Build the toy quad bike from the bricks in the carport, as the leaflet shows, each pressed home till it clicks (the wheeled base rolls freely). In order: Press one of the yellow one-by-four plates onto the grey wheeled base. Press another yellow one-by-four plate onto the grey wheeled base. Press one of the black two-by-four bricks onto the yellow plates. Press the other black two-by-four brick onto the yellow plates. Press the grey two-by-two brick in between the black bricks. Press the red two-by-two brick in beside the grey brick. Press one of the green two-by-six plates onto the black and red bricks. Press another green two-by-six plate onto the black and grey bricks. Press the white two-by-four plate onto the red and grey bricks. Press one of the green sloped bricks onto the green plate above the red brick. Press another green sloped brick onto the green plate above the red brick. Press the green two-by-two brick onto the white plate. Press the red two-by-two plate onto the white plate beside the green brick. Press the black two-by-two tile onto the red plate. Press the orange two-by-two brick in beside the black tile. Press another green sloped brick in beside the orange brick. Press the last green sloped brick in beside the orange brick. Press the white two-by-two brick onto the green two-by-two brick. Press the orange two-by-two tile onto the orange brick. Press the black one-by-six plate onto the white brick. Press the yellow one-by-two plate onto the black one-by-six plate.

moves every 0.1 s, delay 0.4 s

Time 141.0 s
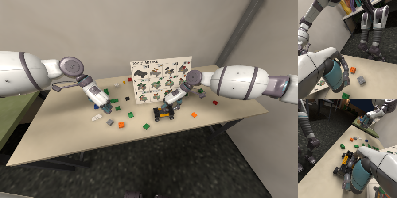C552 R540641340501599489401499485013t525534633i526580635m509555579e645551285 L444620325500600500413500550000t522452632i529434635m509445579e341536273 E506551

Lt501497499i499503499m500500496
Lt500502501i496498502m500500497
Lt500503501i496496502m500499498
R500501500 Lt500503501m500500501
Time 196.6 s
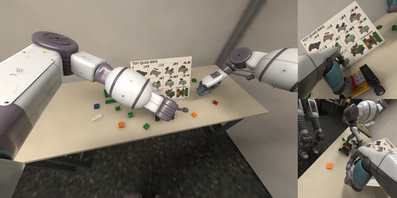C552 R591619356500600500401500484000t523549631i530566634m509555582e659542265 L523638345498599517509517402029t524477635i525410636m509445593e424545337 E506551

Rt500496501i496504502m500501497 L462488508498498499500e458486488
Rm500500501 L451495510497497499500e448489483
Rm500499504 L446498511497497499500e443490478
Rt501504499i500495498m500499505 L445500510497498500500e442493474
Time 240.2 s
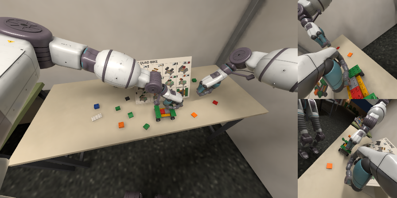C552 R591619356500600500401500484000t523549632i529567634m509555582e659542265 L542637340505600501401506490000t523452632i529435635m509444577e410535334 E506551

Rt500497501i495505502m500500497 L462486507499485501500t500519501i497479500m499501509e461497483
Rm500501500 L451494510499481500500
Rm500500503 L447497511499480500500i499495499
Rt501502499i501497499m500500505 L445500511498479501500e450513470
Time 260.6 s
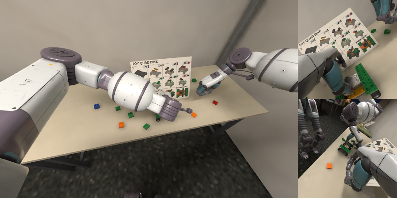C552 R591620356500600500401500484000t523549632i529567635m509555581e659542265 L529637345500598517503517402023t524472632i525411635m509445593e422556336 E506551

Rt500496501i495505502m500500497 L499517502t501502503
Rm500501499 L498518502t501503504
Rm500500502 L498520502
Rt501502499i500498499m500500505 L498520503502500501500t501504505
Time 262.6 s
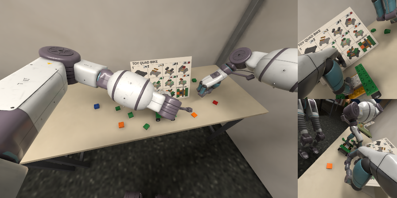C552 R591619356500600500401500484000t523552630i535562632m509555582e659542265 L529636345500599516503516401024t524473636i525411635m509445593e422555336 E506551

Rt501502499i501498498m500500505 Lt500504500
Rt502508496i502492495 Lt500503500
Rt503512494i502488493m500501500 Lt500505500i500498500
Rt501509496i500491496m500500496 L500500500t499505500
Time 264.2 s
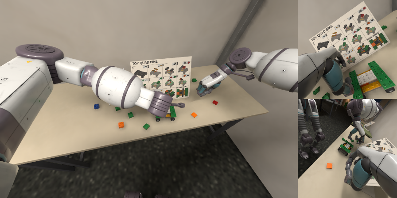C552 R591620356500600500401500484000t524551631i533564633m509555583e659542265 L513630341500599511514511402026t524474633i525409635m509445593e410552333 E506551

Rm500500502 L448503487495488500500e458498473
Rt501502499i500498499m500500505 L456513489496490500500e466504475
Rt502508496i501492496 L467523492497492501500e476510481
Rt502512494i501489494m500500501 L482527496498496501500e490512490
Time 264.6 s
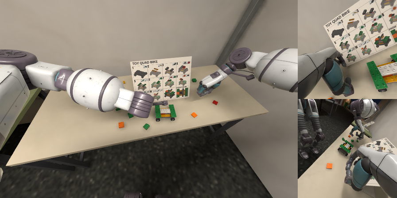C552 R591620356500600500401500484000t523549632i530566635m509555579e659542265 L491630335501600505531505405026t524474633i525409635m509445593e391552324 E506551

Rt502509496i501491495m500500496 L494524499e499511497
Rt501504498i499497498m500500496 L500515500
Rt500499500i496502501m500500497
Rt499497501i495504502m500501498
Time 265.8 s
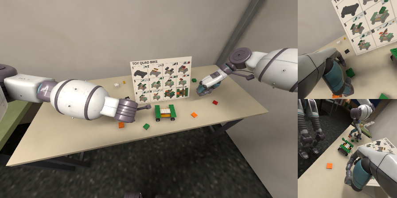C552 R591620356500600500401500484000t523550631i530565634m509555583e659542265 L473642333500600500542500409026t524474633i525409635m509445593e375557313 E506551

Rt500497501m500501499 L500516500e503506501
Ri499502500m500500502 L500513500
Rt501502499i500498499m500500505 L500508500
Rt502508497i501492496
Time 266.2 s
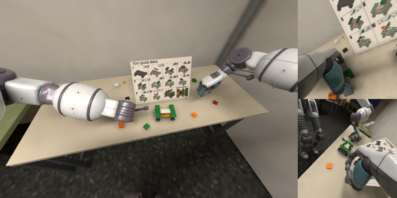C552 R591620356500600500401500484000t523551631i531565634m509555579e660542265 L471650336500600500540500408026t524474633i525409635m509445593e373559311 E506551

Rt503512494i501488493m500500501 Li500500501
Rt502509496i500491495m500500497
Rt501504498i497497498 Lt500499500
Rt500499500i495503501m500500497 L501501500t500495500i500504501
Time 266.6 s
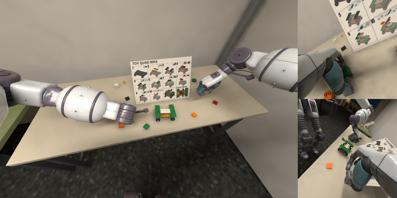C552 R591620356500600500401500484000t523549632i530566634m509555582e659542265 L471654336500600500540500408026t524474633i525410634m509445593e374561311 E506551

Rt500497501i497503502m500501497 L503500500499501500500
Ri499502501m500500501 Li500504501
Rm500500504 Lt500498500i500504501
Rt501502499i500498499m500499505 Li500504500
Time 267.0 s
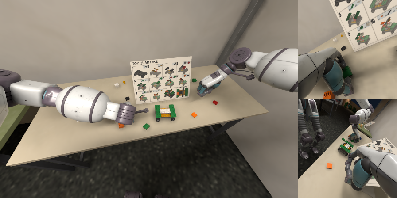C552 R591620356500600500401500484000t523551631i532564634m509555580e659542265 L471654336500600500540500408025t524473633i525410634m509445593e374561311 E506551

Rt502507497i501493496 Lt500498500i501505500
Rt502512494i501489493m500500499 Lt500498500i501505500
Rt502509496i501492495m500500496 Lt500497500
Rt501503498i498497498 Lt500500499i500501500
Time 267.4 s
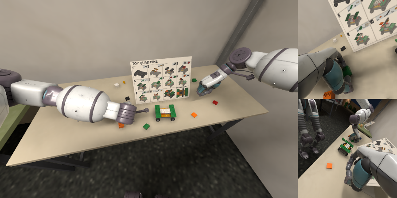C552 R591620356500600500401500484000t523549632i530567635m509555582e659542265 L472654336500600500539500408018t524468633i525415635m509445593e374561311 E506551

Rt500498500i495503501m500500497 Lt501494498i501505498m500501497
Rt500496501i496504502m500501498 Lt501489496i501510496m500501496
Rm500501501 L500500500t501488496i502511495
Rt500499501m500500504 L500497500t501487495i502513495m500500496
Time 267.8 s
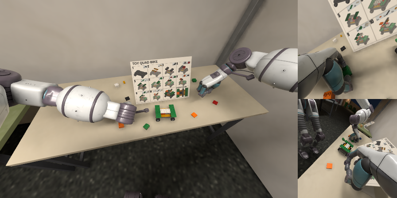C552 R591620356500600500401500484000t523552631i534563633m509555581e659542265 L472654336500600500539500408014t524467633i526419635m509445593e374561311 E506551

Rt501505498i501495497m500499505 L500493500m500500496
Rt502511495i502490494m500499503 L500491500t501486495m500500496
Rt502512494i500488493m500500499 L500491500m500500496
Rt501506497i499494497m500500496 L500491500
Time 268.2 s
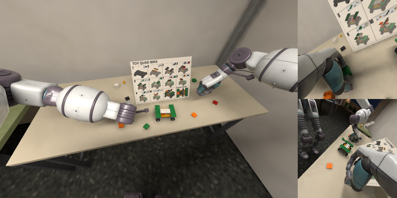C552 R591620356500600500401500484000t523548632i529567635m509556579e659542265 L472654336500600500539500408013t524466633i526419634m509446589e374561311 E506551

Rt501501499i496500500 L500490500m500500496
Rt500497501i495505502m500500497 L500485500e498490501
Rt500497501m500501499 L500479500e497488500
Rm500500502 L500469500t501486494m500499498e496482500
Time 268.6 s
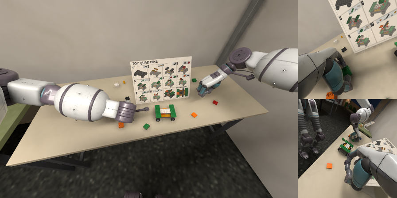C552 R591620356500600500401500484000t523552631i535562633m509555582e659542265 L472650336500600500539500408013t524466634i526420635m509446583e374560311 E506551

Rt500501499i500498499m500500505 L502461500500502500500e495479499
Rt502507497i501493496 L508460499501510501500e495478499
Rt503513494i502488493m500500501 L516465498501519501500e496478499
Rt502510496i501491496m500500497 L522477498502526502500e497481500
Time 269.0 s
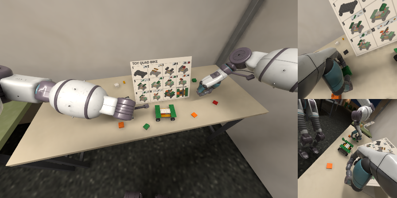C552 R591620356500600500401500484000t523549632i529567635m509555579e659542265 L472643336500600500539500408013t524466634i526420635m509446580e373556311 E506551

Rt501504499i497497499 L526486498502530502500e497486499
Rt500498501i494503502m500500497 L527494498502532502500e497491498
Rt500497501i496504502m500501497 L527499497502532502500e498492499
Rm500500501 L527501497502533502500e499490500
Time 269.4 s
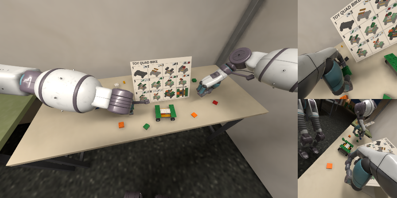C552 R591620356500600500401500484000t523552631i535562632m509555583e659542265 L477628335499600501522501402013t524466634i526420635m509445579e371547311 E506551

Ri500501500m500500504 L528500497502533502500e500489501
Rt501504498i501496497m500499505 L527500498502533502500e501489501
Rt502510495i502490494m500500502 L527500498501532502500e506487504
Rt502512494i501489494m500500499 L528501497501532503500e509485508
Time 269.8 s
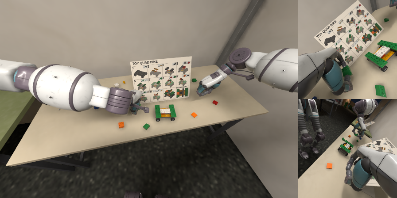C552 R591620356500600500401500484000t523549632i529566635m509555578e659542265 L487626334496600505478504403013t524466634i526420635m509445579e371543311 E506551

Rt501506497i499494497m500500496 L528501497501533503500e513482510
Rt500501499i496500500 L528501498500533503500e517478512
Rt501496501i496504502m500500497 L528500498500532504500e523474515
Rt500497501i498503501m500501500 L528502497500532504500e531468518
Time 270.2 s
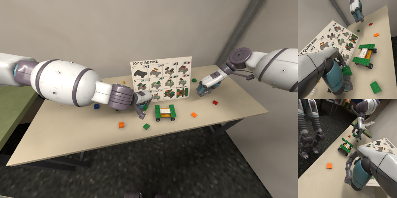C552 R591620356500600500401500484000t523551631i533564633m509555583e660542265 L499626333495599509437504423013t524466634i526420635m509445579e373538313 E506551

Rm500500503 L528506497500531505500e539464521
Rt500501499i500499499m500500505e500501501 L524515498500527504500e542471520
Rt502507496i501493496 L519521499500522503500e539483518
Rt503512494i502489494m500500501e501503499 L510525499499513502500e525498513
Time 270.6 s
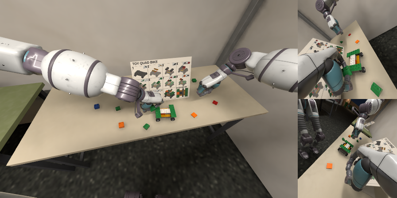C552 R591620356500600500401500484000t523549631i530566635m509555579e659543265 L510626332494599513409500459013t524466634i526420635m509445579e381530319 E506551

Rt502509496i501491495m500500496 L504521500e512509508
Rt501504499i498497499m500500496 L499515499
Rt500499501i495503502m500500496
Rt500497501i495504502m500501498
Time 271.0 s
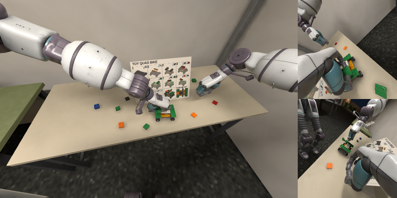C552 R591621356500600500401500484000t523551630i531564633m509555583e659542265 L518633332493598516400494493013t524466634i526420635m509445579e396519326 E506551

Ri498502501m500500501
Rm500500504
Rt501504498i501496497m500499505 L500501502498500500500e501498501
Rt502510495i501491494m500500503 L500501503496500500500e501498501
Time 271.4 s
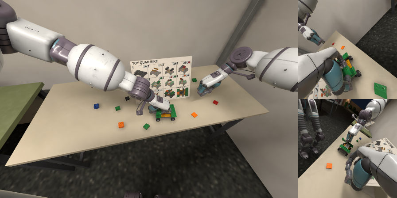C552 R591619355500600500401500484000t523550631i531565634m509555579e660542264 L519636331493599515400494495013t524466634i526420635m509445579e400519328 E506551

Rt502512495i501489494m500500499 L500501503e500503500
Rt501506497i500494497m500500496e500501499 L500502502e496509499
Rt501501499i498500500 L500503501
Rt500496501i495505502m500500497 L500504500
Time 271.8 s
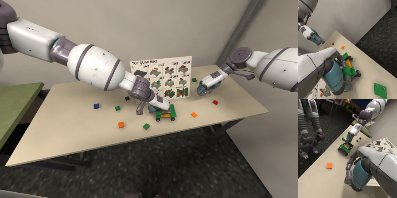C552 R591619355500600500401500484000t523550631i530565634m509555583e660542265 L519636332493599514400494495013t524466634i526420635m509445579e400519328 E506551

Rm500501499 L500504500
Rm500500502 L500501502
Rt501502500i500498499m500500505
Rt502508497i501492496 L500501502
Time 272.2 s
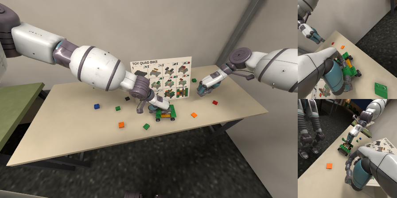C552 R591620356500600500401500484000t523551631i531565634m509555579e660543265 L519638333493599512400494495013t524466634i526420635m509445579e399522328 E506551

Rt503513494i501488493m500500501 L500500500
Rt502509495i501491495m500500497 L500500499
Rt501504498i500496498
Rt500499500i498501500m500500497 L500501501499500500500
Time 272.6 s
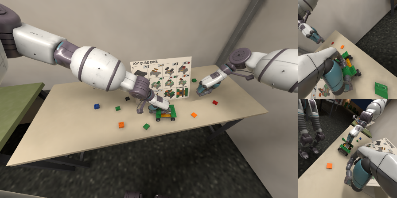C552 R591620356500600500401500484000t523549631i530566634m509555582e659543265 L519638333493599512400494495013t524466634i526420635m509445579e399523328 E506551

Rt500497501i497503502m500501497 L499501502496500500500e504496501
Ri499502501m500500501e500498501 L499501502493500500500e504495500
Rm500500504 L500502502492500500500
Rt501504498i501496497m500499505 L501501502492500499500e503498501
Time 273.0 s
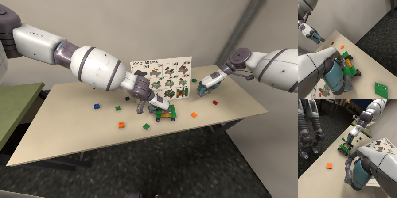C552 R591620356500600500401500484000t523551631i532564634m509555580e659543265 L519638333493599512400494495013t524466634i526420635m509445579e399523328 E506551

Rt502510495i501491494m500500502 L500503501492500500500t502486493i502512495m500499500e500507501
Rt502512494i501489494m500500499 L499502501493499500500
Rt501506497i500494497m500500496 L499503500e494512499
Rt501501500i497500501 L499503498498500500500e495513499
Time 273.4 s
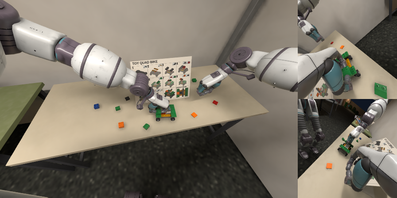C552 R591619356500600501401500484000t523548632i530567635m509555582e660542265 L519638333493600503400494496013t524466634i526420635m509445579e401520328 E506551

Rt500497502i495505503m500500497 L500505499
Rt500497501m500501500 L500506499
Ri499502500m500500503 L499507499
Rt501501499i500498499m500500505
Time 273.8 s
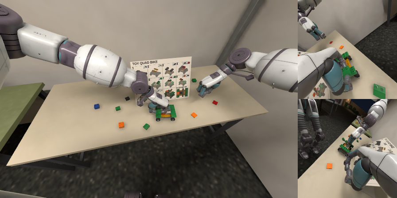C552 R591620356500600500401500484000t523551631i534563633m509555580e659543265 L519639333494600495400494496013t524466633i526420635m509444579e400524329 E506551

Rt502507497i501493496 L498505499
Rt502513494i501489493m500500501 L499504499
Rt502510496i501492495m500500496 L499503499
Rt501504498i498497498m500500496
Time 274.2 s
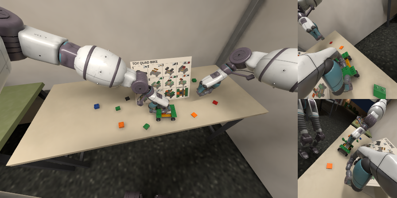C552 R591620356500600500401500484000t523548632i530567635m509555581e659542265 L519639333494600495400494496013t524466633i526419634m509444579e399525329 E506551

Rt500498500i495502501m500500496
Rt500496501i496503502m500501498
Rm500500501
Rm500500504 L500501500
